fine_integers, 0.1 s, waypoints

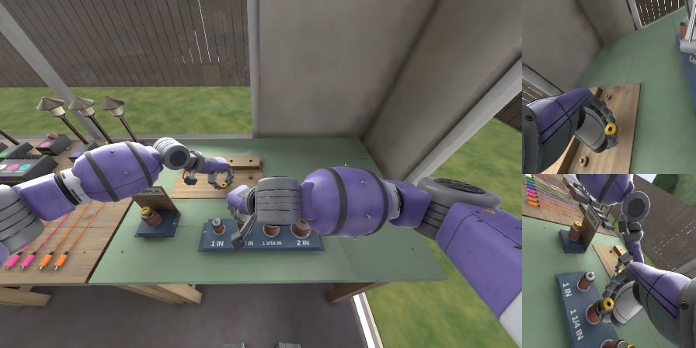R 376 50 99, 0 0 -100, 77 63 0, 21, tips 15 28 124, 24 63 125, 7 65 125, -10 43 56. L 541 136 40, 0 -1 -100, -64 77 0, 18, tips 15 -30 124, 24 -64 125, 6 -64 125, -10 -42 57. Base. Head 0 48. Camera 151 0 528, 67 0 -74, 0 -100 0
37602,4998,9866,13459,28379,3,2147,1460,2768,12435,2379,6333,12544,669,6498,12535,-990,4289,5581,54126,13618,3961,10738,-29480,63,1840,1510,-3038,12369,2388,-6393,12493,630,-6364,12499,-978,-4200,5676,0,0,0,-8,8371

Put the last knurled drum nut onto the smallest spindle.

37665,4509,12130,13328,28435,11,3229,1454,2260,12432,2379,7069,12547,671,7031,12537,-989,4077,6148,48020,13163,8102,10829,-29445,113,339,1659,-4091,12119,2287,-5840,12395,630,-5915,12350,-1078,-4291,5584,26,13,5,50,8329
